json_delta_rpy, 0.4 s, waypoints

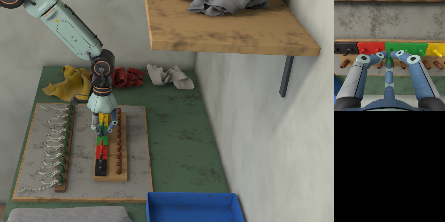R 567 -43 887, 0 -1 -100, 51 86 0, 6, tips 0 -12 146, 9 6 146, -9 5 146. Base. Camera 556 -1575 1861, 13 86 -50, 99 -10 8

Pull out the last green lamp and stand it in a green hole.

{"arm": {"position": {"x": 5.6, "y": 8.4, "z": -9.0}, "rotation": {"roll": 0.2, "pitch": -0.3, "yaw": 0.0}, "grip": 0.00, "thumb": {"thumb_x": 0.0, "thumb_y": 14.1, "thumb_z": -7.3}, "index": {"index_x": -17.9, "index_y": -11.0, "index_z": -12.0}, "middle": {"middle_x": 17.1, "middle_y": -10.0, "middle_z": -11.1}}}
